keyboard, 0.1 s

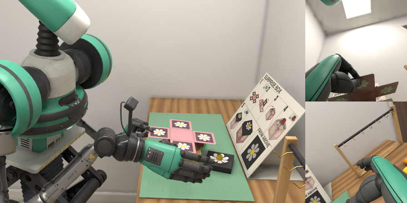R 101 421 688, 68 40 61, 67 -2 -74, 96, tips 15 -12 123, 21 106 124, 4 106 125, -13 107 122, -28 104 102. L -3 547 1055, 89 -9 -45, 3 99 -14, 0, tips 15 -43 124, 16 -54 126, 6 -45 63, -10 -43 55, -22 -42 51. Camera 654, 0 37 93, 100 -1 0

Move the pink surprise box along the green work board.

-
